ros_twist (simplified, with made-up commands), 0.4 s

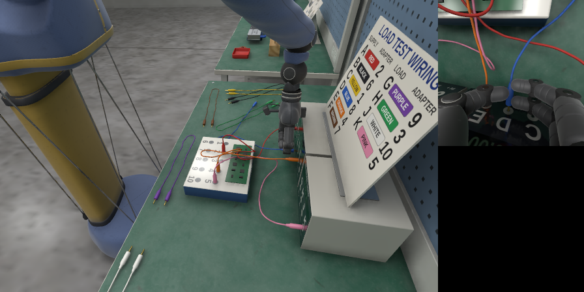R 829 -270 850, -1 -24 -97, 16 96 -24, 3, tips 0 -15 159, 15 9 160, -15 11 161. Base. Camera 640 -906 1416, -5 76 -65, 100 2 -5

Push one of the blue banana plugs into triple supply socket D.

twist: {linear: {x: 0.008, y: -0.001, z: 0.001}, angular: {x: 0.00, y: 0.00, z: 0.00}}
gripper: {position: 0.000}
thumb: {thumb_x: 0.000, thumb_y: 0.000, thumb_z: 0.000}
index: {index_x: 0.000, index_y: 0.000, index_z: 0.000}
middle: {middle_x: 0.000, middle_y: 0.000, middle_z: 0.000}
cmd_vel: {linear: {x: 0.000, y: 0.000}, angular: {z: 0.000}}
